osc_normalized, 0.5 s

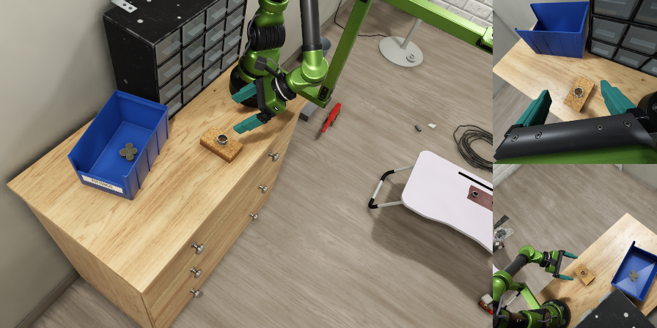R 242 86 154, 44 -56 -71, -79 -62 0, 94. Camera 822 392 885, -52 -23 -82, -56 82 13

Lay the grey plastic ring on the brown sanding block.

done
